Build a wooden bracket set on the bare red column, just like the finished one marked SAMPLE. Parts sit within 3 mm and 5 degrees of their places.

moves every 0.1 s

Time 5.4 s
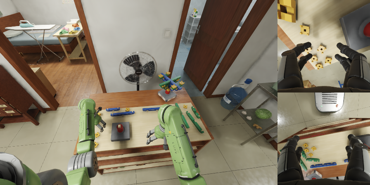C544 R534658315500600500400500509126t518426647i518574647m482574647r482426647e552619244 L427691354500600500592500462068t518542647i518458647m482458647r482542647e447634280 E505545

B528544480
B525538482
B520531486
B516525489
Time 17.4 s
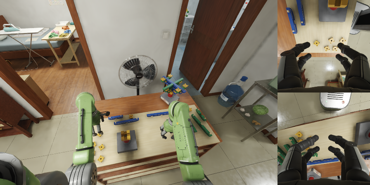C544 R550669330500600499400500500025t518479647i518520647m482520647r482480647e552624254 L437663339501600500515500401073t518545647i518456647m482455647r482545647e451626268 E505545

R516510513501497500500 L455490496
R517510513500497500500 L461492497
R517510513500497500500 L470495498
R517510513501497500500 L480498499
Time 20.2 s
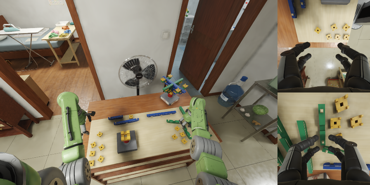C544 R595699362499600499403499477025t518479647i518520647m482520647r482480647e570623291 L420661338500600500515500401073t518545647i518456647m482455647r482545647e446620269 E505545

R502502499
hold
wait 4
R499499499
R499498498
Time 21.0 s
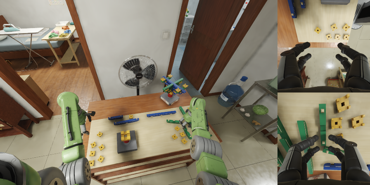C544 R596700362499600499403499477025t518479647i518520647m482520647r482480647e570623291 L420661338500600500515500401073t518545647i518456647m482455647r482545647e446620269 E505545

hold
hold
R500500499
R500501499
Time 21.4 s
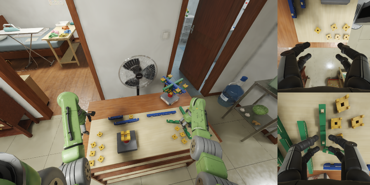C544 R596700362499600499403499477025t518479647i518520647m482520647r482480647e570623291 L420661338500600500515500401073t518545647i518456647m482455647r482545647e446620269 E505545

R501505499
R501509499501500500500
R501513499
R500514499
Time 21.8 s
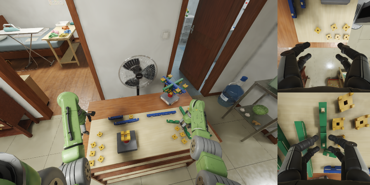C544 R596704362499600500403499477025t518479647i518520647m482520647r482480647e571624291 L420661338500600500515500401073t518545647i518456647m482455647r482545647e446620269 E505545

R500511499
R500507499
hold
R500501498
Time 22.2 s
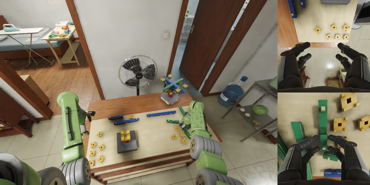C544 R596707362499600500403499477025t518479647i518520647m482520647r482480647e571625292 L420661338500600500515500401073t518545647i518456647m482455647r482545647e446620269 E505545

Rt500503500i500497500m500497500r500503500
Rt500505500i500494500m500494500r500506500
Rt500505500
Rt500505500i500494500m500494500r500506500
Rt500505500i500499500m500494500r500503500
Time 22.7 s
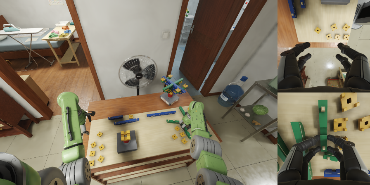C544 R596707362499600500403499477016t518484647i518516647m482516647r482484647e571625292 L420661338500600500515500401073t518545647i518456647m482455647r482545647e446620269 E505545

Rt500503499i500495498m500495498r500505498
Rt500508496i500487494m500487494r500513494
Rt500512494i500479491m500481491r500520491
Rt500514493i500479490m500480490r500521490
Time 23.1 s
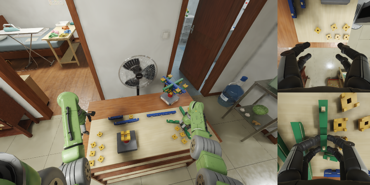C544 R596708362499600500403499477013t518486646i518515646m482514647r482485646e571625292 L420661338500600500515500401073t518545647i518456647m482455647r482545647e446620269 E505545

Rt500513494i500480491m500480491r500520491
hold
hold
R500492499500500499500
R499485499
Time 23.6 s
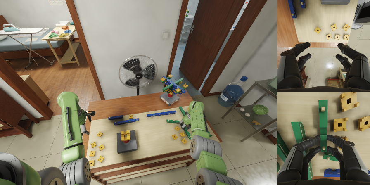C544 R596706362500600500403500477012t518486646i518514646m482514646r482486646e571625291 L420661338500600500515500401073t518545647i518456647m482455647r482545647e446620269 E505545

R497481499
R494481498
R482484495
R469488492
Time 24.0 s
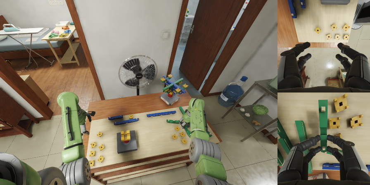C544 R592699362500600500403500477012t518486646i518514646m482514646r482486646e568625288 L420661338500600500515500401073t518545647i518456647m482455647r482545647e445620269 E505545

R459489489
R452488488500501500500
R449488488
R449487488
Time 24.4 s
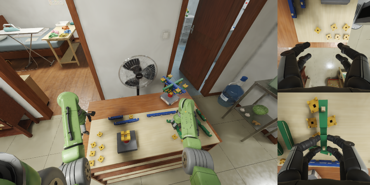C544 R573694357501600501403501478012t518486646i518514646m482514646r482486646e559629281 L420661338500600500515500401073t518545647i518456647m482455647r482545647e446620269 E505545

R450485489499501501500
R450484490
R450483490
R451482490500501500500
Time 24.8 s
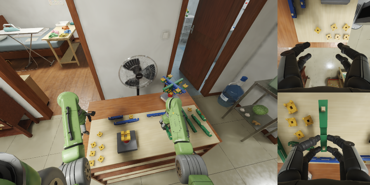C544 R554688354501600501402501479012t518486646i518514646m482514646r482486646e552630276 L420661338500600500515500401073t518545647i518456647m482455647r482545647e446620269 E505545

R451481491
R451481491499501501500
R451481492
R450483493
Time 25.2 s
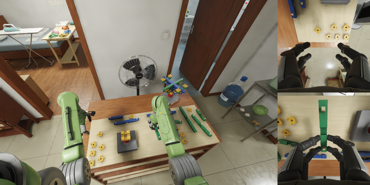C544 R530679350501600501402501480012t518486646i518514646m482514646r482486646e545628275 L420661339500600500515500401073t518545647i518456647m482455647r482545647e446620269 E505545

R449485493
R449488493500501501500
R449490492
R449492492500501500500
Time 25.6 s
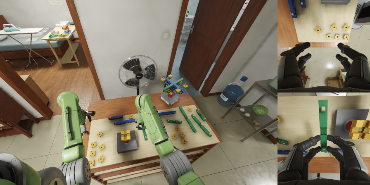C544 R507674347501600500402501481012t518486646i518514646m482514646r482486646e536626277 L420661338500600500515500401073t518545647i518456647m482455647r482545647e446620269 E505545

R449494492
R451496492500501501500
R458499493
R467500494
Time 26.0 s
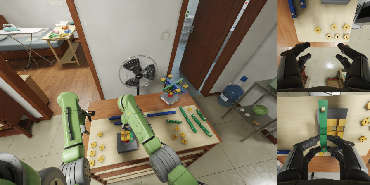C544 R487673345501600500402501482012t518486646i518514646m482514646r482486646e527623280 L420661338500600500515500401073t518545647i518456647m482455647r482545647e446620269 E505545

R477501495
R486502497
R494501497
hold
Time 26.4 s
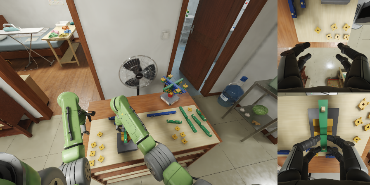C544 R479674344501600500402501482012t518486646i518514646m482514646r482486646e523623281 L420661338500600500515500401073t518545647i518456647m482455647r482545647e446620269 E505545

R501499499
hold
hold
R502500500
R502501500500501501500
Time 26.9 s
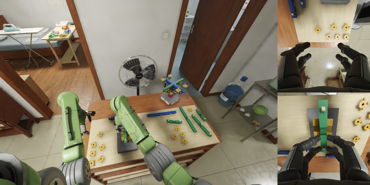C544 R479674344500600500402500482012t518486646i518514646m482514646r482486646e523623281 L420661338500600500515500401073t518545647i518456647m482455647r482545647e446620269 E505545

R503502500
R503503500
R502508500
R501512499
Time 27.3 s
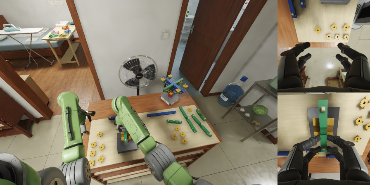C544 R479676344500600500401500483012t518486646i518514646m482514646r482486646e523624281 L420661338500600500515500401073t518545647i518456647m482455647r482545647e446620269 E505545

R501510499
R501505499
R501502499
hold
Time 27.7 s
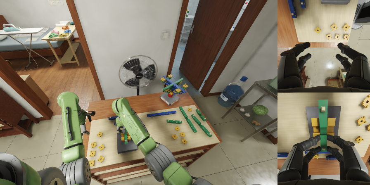C544 R479679344500600500401500483012t518486646i518514646m482514646r482486646e524625281 L420661338500600500515500401073t518545647i518456647m482455647r482545647e446620269 E505545

hold
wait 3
R502499498
hold
hold
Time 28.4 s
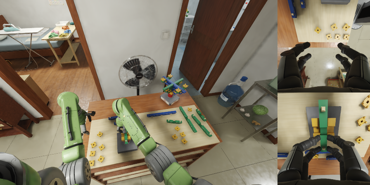C544 R480679344500600500401500483012t518486646i518514646m482514646r482486646e524625281 L420661338500600500515500401073t518545647i518456647m482455647r482545647e446620269 E505545

hold
Rt500506497i500490496m500490496r500510496 Lt500494500i500506500m500506500r500494500
Rt500501500i500499500m500499500r500501500 Lt500489500i500511500m500511500r500489500
Rt500499500i500501500m500501500r500499500 Lt500488500i500512500m500512500r500488500
Rt500499500i500501500m500501500r500499500 Lt500488500i500512500m500512500r500488500
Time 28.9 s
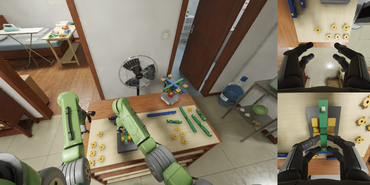C544 R480679344500600500401500483016t518484647i518516647m482516647r482484647e524625281 L420661338500600500515500401052t518534647i518465647m482465647r482535647e446620269 E505545

Rt500498500i500502500m500502500r500498500 Lt500488500i500512500m500512500r500488500
Rt500497500i500502500m500502500r500498500 Lt500489500i500512500m500512500r500488500
Rt500496500i500504500m500504500r500496500 Lt500497499i500505499m500505499r500495499
Ri500504500 Lt500493498i500511497m500511497r500489497
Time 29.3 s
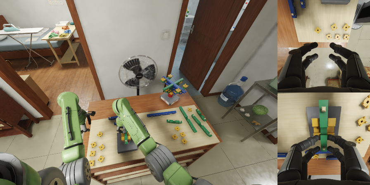C544 R480679344500600500401500483022t518481646i518519647m482519647r482481647e524625281 L420661338500600500515500401031t518524646i518476646m482476646r482524646e446620269 E505545

Rt500499500m500502500 Lt500498500i500503500m500503500r500497500
Ri500501500 Lt500495499i500506499m500506499r500494499
Lt500501502i500498502m500498502r500502502
Lt500498499i500504499m500504499r500496499
R501496499t500496500i500503500m500504500r500497500 L503500501t500501501i500498501m500498501r500502501
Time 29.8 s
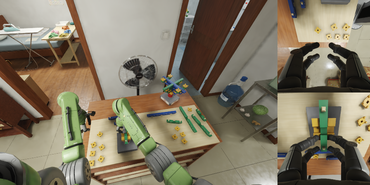C544 R480679344500600500401500483024t518480646i518521647m482520647r482479647e524625281 L420661338500600500515500401023t518520646i518481646m482480646r482519646e446620269 E505545

R501489499 L505503505
R502483499 L508507510
R503480499 L512511516
R510480495r500499500 L516515521501499500500
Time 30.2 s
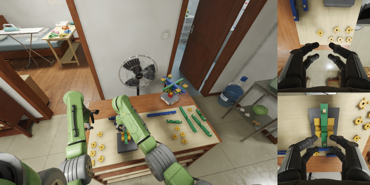C544 R481672344499600501401500483031t518477647i518523647m482524647r482477647e524623281 L424665345500600499516499401025t518521647i518480646m482480646r482520646e446621272 E505545

R522483491 L519519526
R534486486 L521520528
R545488482 L522521529
R550491479499500499500 L522521528501499500500
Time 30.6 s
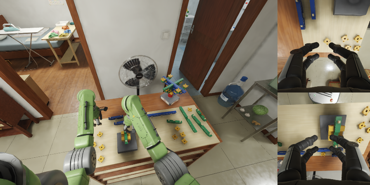C544 R496666338499600501401499483031t518477646i518524647m482524647r482476647e532624274 L432675357500600499517499401025t518521647i518480646m482479646r482520647e447624281 E505545

R551494477 L522521528
R551497476 L521522529
R550500475 L520523529502499501500
R550502475 L521522528
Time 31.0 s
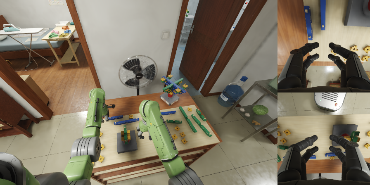C544 R517665328499600501401499483031t518477646i518524647m482524647r482476647e543626260 L441685370499600499518499402025t518521647i518480646m482479646r482521647e449624292 E505545

R550502476 L521522528
R551502477 L520521527501499500500e506497527
R550501478e513486470 L519520525e504501515
R546501481 L516518521e506494523
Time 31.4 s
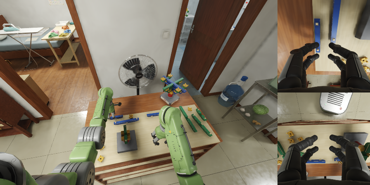C544 R538665318499600500401499483031t518477646i518524647m482524647r482476647e551624246 L449693381499600499519499402025t518521647i518480646m482479646r482521647e452622303 E505545

R540500484 L513514518e505486521
R531501488 L509512512
R521502492499500499500 L506509507
R512502495 L503505504
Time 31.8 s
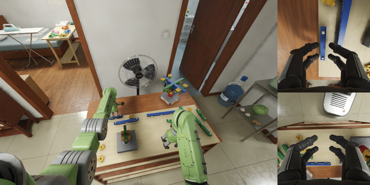C544 R550665314499600500401499483031t518477646i518524647m482524647r482476647e552622240 L453698386499600499519499402025t518521647i518480646m482479646r482521647e453617311 E505545

hold
hold
R500500498 L500499499
hold
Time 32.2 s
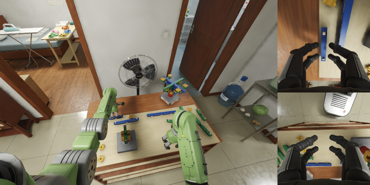C544 R550666314500600500401500483031t518477646i518524647m482524647r482476647e552622239 L453699387499600500519500402025t518521647i518480646m482479646r482521647e454617312 E505545

hold
hold
hold
R500500500
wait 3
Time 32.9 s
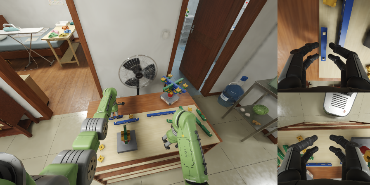C544 R550666314500600499401500483031t518477646i518524647m482524647r482476647e552622239 L453699387499600500519500402025t518521647i518480646m482479646r482521647e454617312 E505545

L500504498
L499510498
L499514498
L499513499501500499500
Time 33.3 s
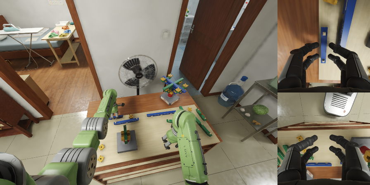C544 R550666314500600499401500483031t518477646i518524647m482524647r482476647e552622239 L453703386499600500519500402025t518521647i518480646m482479646r482521647e453617313 E505545

L500511499
L500507499
L500503499
hold
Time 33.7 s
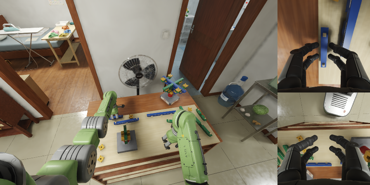C544 R550666314500600499401500483031t518477646i518524647m482524647r482476647e552622239 L453707386500600500519500402025t518521647i518480646m482479646r482521647e453617314 E505545

hold
Lt500497500i500503500m500502500r500497500
Lt500495500i500505500m500505500r500495500
Lt500495500
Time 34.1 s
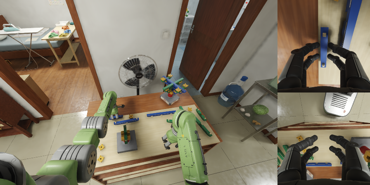C544 R550666314500600499401500483031t518477646i518524647m482524647r482476647e552622239 L452707387500600500519500402019t518517647i518482647m482482647r482518647e453617314 E505545

Lt500495500i500505500m500505500r500495500
Lt500495500i500505500m500505500r500495500
Lt500500499i500501500m500502500r500499500
Lt500495498i500508497m500507497r500493497
Lt500490495i500515493m500515493r500485493
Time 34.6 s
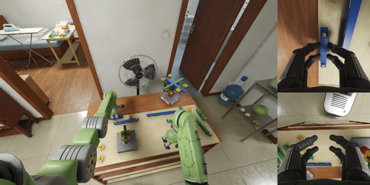C544 R550666314500600499401500483031t518477646i518524647m482524647r482476647e552622239 L452707387500600500519500402015t518516647i518484647m482484647r482516647e453617314 E505545

Lt500485494i500520491m500520491r500480491
Lm500519492
Lm500518492
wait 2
L500491498
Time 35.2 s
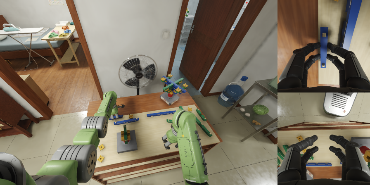C544 R550666314500600499401500483031t518477646i518524647m482524647r482476647e552622239 L453707387500600500519500402012t518514646i518486646m482486646r482514646e453617314 E505545

L501483498
L501479497
L502477494
L507473485
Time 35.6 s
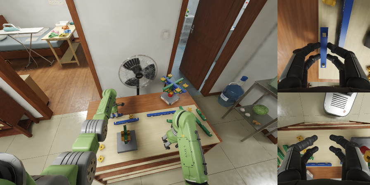C544 R550666314500600499401500483031t518477646i518524647m482524647r482476647e552622239 L453698386500600501519501402012t518514646i518486646m482486646r482514646e453618309 E505545

L512468475
L516462469
L520458467499501500500
L522459466
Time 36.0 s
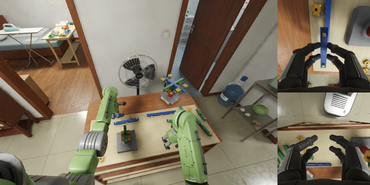C544 R550666314500600499401500483031t518477646i518524647m482524647r482476647e552622239 L459683374500600502518502402012t518514646i518486646m482486646r482514646e456621295 E505545

L523461465498501500500
L524467461e507497473
L526474457498501500500
L526484453
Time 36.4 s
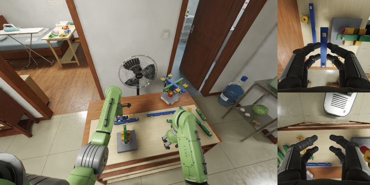C544 R550666314500600499401500483031t518477646i518524647m482524647r482476647e552622240 L468670360500600502517502402012t518514646i518486646m482486646r482514646e459621281 E505545

L525492451498501500500
L521500455
L517506463
L511509474
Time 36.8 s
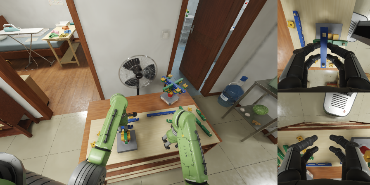C544 R550666315500600499401500483031t518477646i518524647m482524647r482476647e552622240 L478667340499600501516501401012t518514646i518486646m482486646r482514646e459621266 E505545

L507509484
L503505492
hold
hold
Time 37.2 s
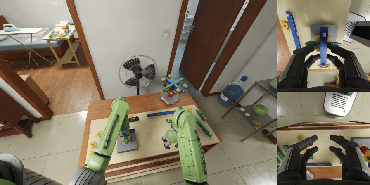C544 R550666314500600499401500483031t518477646i518524647m482524647r482476647e552622240 L480670335500600500516500401012t518514646i518486646m482486646r482514646e458622263 E505545

hold
L500502499500501499500
L500506499
L500509499500501499500
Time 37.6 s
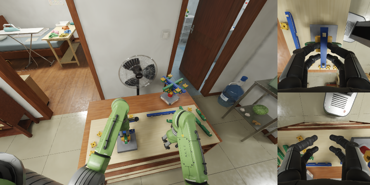C544 R550666314500600499401500483031t518477646i518524647m482524647r482476647e552622240 L480671335500600500516500401012t518514646i518486646m482486646r482514646e458622263 E505545

L500512499
L499513499501500500500
L500512499
L500509499
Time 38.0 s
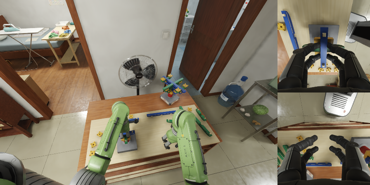C544 R550666314500600499401500483031t518477646i518524647m482524647r482476647e552622240 L480677335501600500515500401012t518514646i518486646m482486646r482514646e458625262 E505545

L500506499
L500504499
L500503499
hold
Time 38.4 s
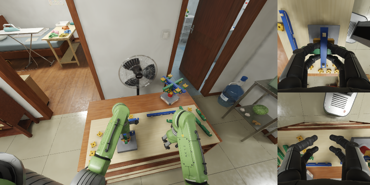C544 R550666314500600499401500483031t518477646i518524647m482524647r482476647e552622240 L480679335501600500515500401012t518514646i518486646m482486646r482514646e458626262 E505545

L499500498
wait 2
L499500499
L498500499t500490496i500515494m500514494r500486494
Lt500497499i500505499m500505499r500495499
